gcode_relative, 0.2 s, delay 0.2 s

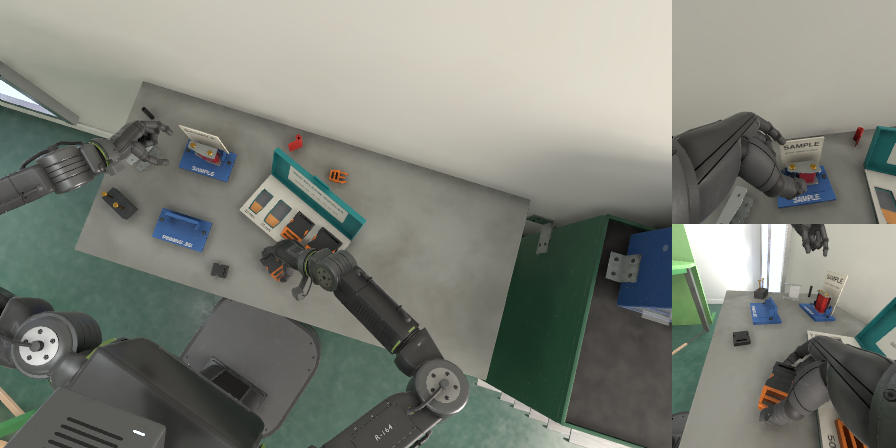R 351 44 871, -50 19 -84, 34 94 0, 42, tips 12 2 105, 13 76 106, 5 38 51, -8 36 46, -18 35 42. L 433 352 1021, 29 -51 -81, -87 -50 0, 34, tips 13 -7 104, 13 -71 105, 5 -36 62, -8 -33 56, -18 -32 51. Base. Camera 370 -91 1911, 14 7 -99, 56 -83 2

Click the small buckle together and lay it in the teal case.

T1 G91 G1 X11.5 Y7.5 Z7.2 A-0.1 B-1.2 C-7.5 S27.1
T1 M100 (little) -0.3 -0.1 0.9
T2 G91 G1 X0.0 Y0.0 Z0.0 A0.0 B0.0 C0.0 S33.5
